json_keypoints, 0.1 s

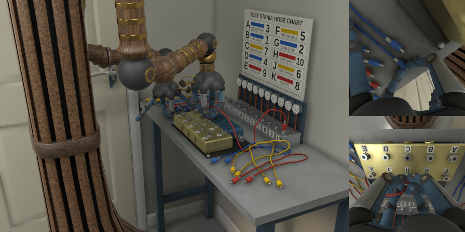R 446 -4 936, 2 -6 -100, 71 70 -2, 8, tips 0 -13 178, 13 0 178, 0 14 178, -15 -1 178. L 368 260 840, 0 0 -100, -3 -100 0, 4, tips 0 11 162, 146 0 157, 0 -12 162, -142 0 161. Camera -202 -1204 1485, 35 86 -38, 92 -39 -3
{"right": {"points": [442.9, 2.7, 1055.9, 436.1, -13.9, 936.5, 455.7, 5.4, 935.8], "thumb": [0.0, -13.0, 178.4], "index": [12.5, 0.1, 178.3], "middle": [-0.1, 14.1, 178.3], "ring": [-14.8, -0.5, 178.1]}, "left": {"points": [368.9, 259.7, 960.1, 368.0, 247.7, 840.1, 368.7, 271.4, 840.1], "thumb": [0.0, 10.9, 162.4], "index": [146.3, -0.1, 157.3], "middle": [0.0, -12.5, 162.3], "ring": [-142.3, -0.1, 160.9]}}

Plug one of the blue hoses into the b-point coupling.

{"right": {"points": [442.4, 2.6, 1052.7, 438.2, -11.2, 933.2, 452.4, 2.9, 932.7], "thumb": [-1.0, 15.1, 158.3], "index": [-27.3, 0.2, 145.5], "middle": [0.2, -25.7, 145.5], "ring": [25.1, -1.1, 146.2]}, "left": {"points": [369.2, 259.8, 959.3, 368.3, 249.6, 839.3, 368.8, 269.6, 839.3], "thumb": [0.0, -4.1, 149.4], "index": [139.3, 0.0, 163.2], "middle": [0.0, 11.5, 141.3], "ring": [-136.3, -0.1, 164.9]}}
